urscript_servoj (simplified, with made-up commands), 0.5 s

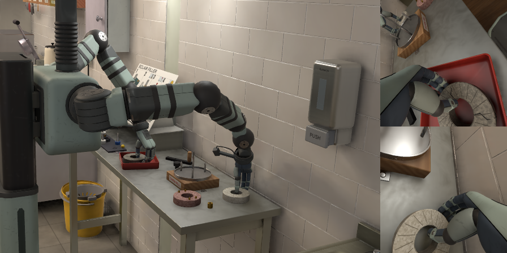R joints 101 18 46 67 32 -20 -74, 594 -142 767, -19 -19 -96, 68 68 -27, 33, tips 12 16 105, 18 62 105, 4 62 105, -10 62 102. L joints 128 40 10 114 10 -11 -95, 411 261 770, -11 24 -96, -39 88 26, 19, tips 12 -22 105, 17 -54 105, 3 -54 105, -10 -48 102. Torso joints 662. Base. Camera -336 -1463 1394, 47 85 -25, 88 -47 5
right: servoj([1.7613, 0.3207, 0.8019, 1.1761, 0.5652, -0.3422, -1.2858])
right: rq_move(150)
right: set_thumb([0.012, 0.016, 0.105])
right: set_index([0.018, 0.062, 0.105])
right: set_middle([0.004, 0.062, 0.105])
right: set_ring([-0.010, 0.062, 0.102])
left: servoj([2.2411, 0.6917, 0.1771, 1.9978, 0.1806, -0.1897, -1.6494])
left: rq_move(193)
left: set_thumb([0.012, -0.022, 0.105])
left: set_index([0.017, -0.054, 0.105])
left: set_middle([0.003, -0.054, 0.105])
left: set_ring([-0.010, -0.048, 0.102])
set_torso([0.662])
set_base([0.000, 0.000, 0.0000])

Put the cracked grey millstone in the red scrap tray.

right: servoj([1.7591, 0.3194, 0.8006, 1.1707, 0.5641, -0.3453, -1.2875])
right: rq_move(183)
right: set_thumb([0.012, 0.022, 0.105])
right: set_index([0.018, 0.058, 0.105])
right: set_middle([0.004, 0.056, 0.105])
right: set_ring([-0.010, 0.057, 0.102])
left: servoj([2.2426, 0.6925, 0.1752, 1.9978, 0.1809, -0.1927, -1.6496])
left: rq_move(235)
left: set_thumb([0.012, -0.021, 0.105])
left: set_index([0.018, -0.055, 0.105])
left: set_ring([-0.010, -0.049, 0.102])
